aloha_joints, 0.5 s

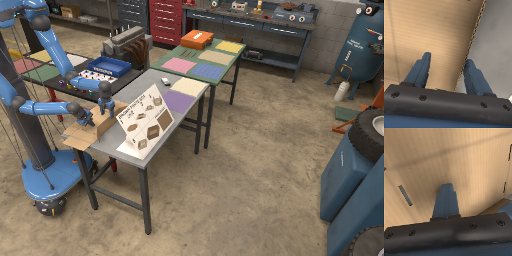R joints -26 13 81 26 -83 24, 471 80 16, -1 47 -88, -2 88 47, 0. L joints -7 23 81 1 -110 -80, 543 158 72, -11 0 -99, 99 5 -11, 60. Torso joints 755. Base. Camera 1580 -881 1093, -29 72 -62, 91 42 6
[-0.115, 0.400, 1.422, 0.017, -1.928, -1.403, 0.64, -0.450, 0.231, 1.416, 0.449, -1.441, 0.415, 0.00, 0.755, 0.000, 0.000, 0.000]

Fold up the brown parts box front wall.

[-0.105, 0.493, 1.264, 0.017, -1.864, -1.416, 0.64, -0.453, 0.237, 1.382, 0.445, -1.419, 0.408, 0.00, 0.755, 0.000, 0.000, 0.000]
